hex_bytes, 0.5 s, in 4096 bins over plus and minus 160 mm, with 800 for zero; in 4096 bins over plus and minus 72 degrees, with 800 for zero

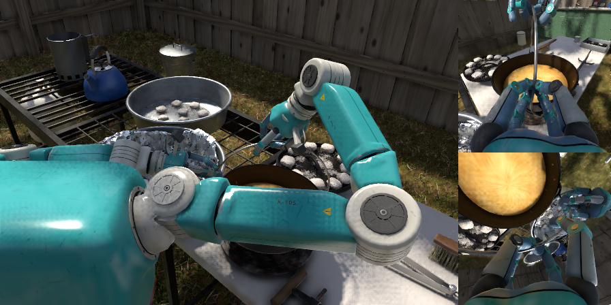R 88 456 698, -41 86 29, -66 -50 56, 0, tips 0 8 103, 39 0 123, 0 4 118, -40 0 123. L -28 533 685, 98 22 -2, 14 -69 -71, 0, tips 0 4 122, 3 0 122, 0 -6 123, -5 0 123. Camera 754, 0 56 83, 100 0 0

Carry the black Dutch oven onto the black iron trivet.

7E87778F0800800800FFF8008008008008008008008008008008008007AB7A5821800800800FFF80086E8978728008E580078C8E778B8008E7
